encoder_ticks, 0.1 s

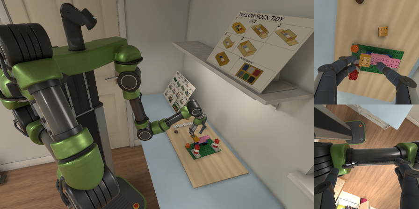R joints 3 79 131 2 110 -2, 248 -233 1394, 0 0 -100, 100 0 0, 126, tips 0 -75 146, 12 74 147, -12 74 147. L joints 44 5 121 -13 -91 -163, 377 532 914, -1 -4 -100, 42 91 -4, 47, tips 0 32 145, 12 -32 147, -12 -32 147. Torso joints 595. Base. Camera 726 -324 1699, -54 65 -54, 76 65 2
2082,2949,3540,2071,3297,2030,126,0,-75,146,12,74,147,-12,74,147,2544,2110,3428,1903,1014,196,47,0,32,145,12,-32,147,-12,-32,147,595,0,0,2048

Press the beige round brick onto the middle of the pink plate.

2081,2949,3540,2071,3296,2031,126,0,-75,146,12,74,147,-12,74,147,2617,2140,3405,1836,982,279,54,0,35,146,12,-35,147,-12,-35,147,595,0,0,2048
